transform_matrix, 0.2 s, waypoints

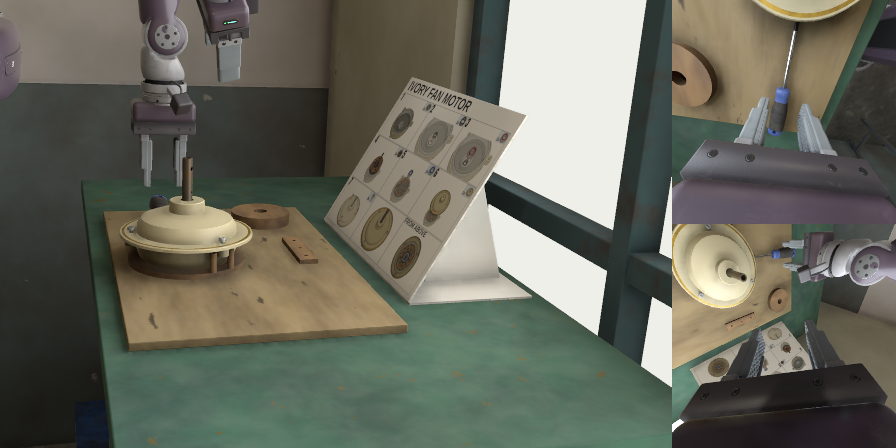R 406 -29 1127, 16 66 -73, -14 75 65, 55. L 354 192 909, -1 0 -100, -100 0 1, 40. Base. Camera 199 -1208 1238, 29 92 -27, 96 -29 6
right matrix: -0.977 -0.144 0.156 0.406 -0.005 0.750 0.661 -0.029 -0.213 0.646 -0.734 1.127; gripper: 0.055
left matrix: 0.004 -1.000 -0.010 0.354 -1.000 -0.004 0.000 0.192 0.000 0.010 -1.000 0.909; gripper: 0.040
base: 0.000 0.000 0.000

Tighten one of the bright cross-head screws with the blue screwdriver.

right matrix: -0.977 -0.144 0.156 0.407 -0.005 0.750 0.662 -0.029 -0.212 0.646 -0.733 1.127
left matrix: 0.004 -1.000 -0.011 0.355 -1.000 -0.004 -0.001 0.192 0.001 0.011 -1.000 0.892
